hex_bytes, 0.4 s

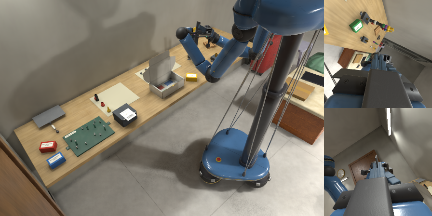R 222 752 1543, -63 -64 -44, -73 31 61, 2. L 177 812 1527, 38 52 77, 8 -84 53, 2. Base. Camera 2049, -3 70 71, 100 4 0

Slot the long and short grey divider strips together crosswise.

7EC7FE85781582B7FCFEB800800800800800800FFF800800800
